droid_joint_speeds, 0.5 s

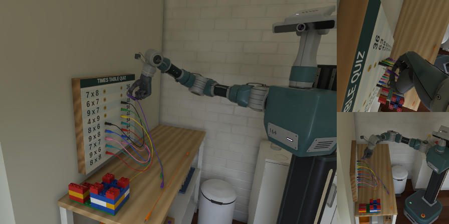R joints 92 62 -66 86 -107 101 -19, 616 -388 326, 72 25 -64, -42 -58 -70, 0, tips 18 35 106, 19 56 108, 6 45 63, -10 43 56, -22 42 51. Torso joints 591. Base. Camera 667 543 511, -24 -93 -26, -97 24 5

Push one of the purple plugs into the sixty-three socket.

[-0.02, 0.01, 0.00, -0.04, -0.01, -0.07, -0.08, 1.00, -0.002, -0.006, 0.002, -0.002, 0.006, 0.004, 0.000, 0.000, 0.002, 0.000, 0.000, 0.002, 0.001, -0.002, 0.002, 0.000, 0.000, 0.000, 0.000]
